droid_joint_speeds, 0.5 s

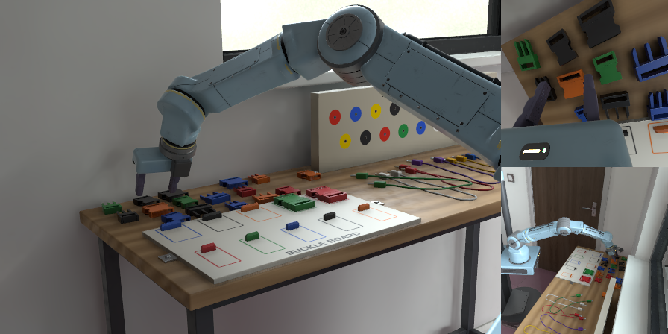R joints 17 60 32 60 -66 52 -140, 810 -73 847, 44 -17 -88, -46 -88 -7, 55. Torso joints 429. Base. Camera -1 738 1160, 58 -78 -24, -80 -60 -3

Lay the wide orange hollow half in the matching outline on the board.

[-0.02, 0.03, 0.00, -0.04, -0.04, -0.04, -0.17, 0.24, 0.000, 0.000, 0.000, 0.000]
